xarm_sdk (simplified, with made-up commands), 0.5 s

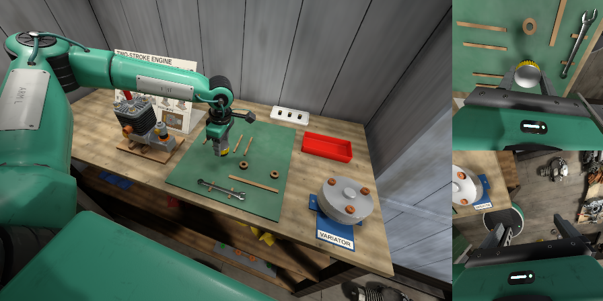R 397 -424 253, 0 0 -100, 0 -100 0, 110. L 540 211 91, 0 -1 -100, -100 5 0, 51. Base. Head 22 46. Camera 129 28 548, 64 26 -73, 37 -93 0
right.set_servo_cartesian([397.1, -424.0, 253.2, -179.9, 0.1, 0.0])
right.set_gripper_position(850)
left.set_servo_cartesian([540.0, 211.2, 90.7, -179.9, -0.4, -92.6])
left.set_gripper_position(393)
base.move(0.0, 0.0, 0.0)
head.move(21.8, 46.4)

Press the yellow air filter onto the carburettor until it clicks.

right.set_servo_cartesian([397.2, -423.4, 253.6, -180.0, 0.0, 0.0])
left.set_servo_cartesian([533.2, 309.5, 156.3, -180.1, 0.0, -91.1])
left.set_gripper_position(316)
base.move(-0.1, 0.0, 0.0)
head.move(21.7, 46.4)
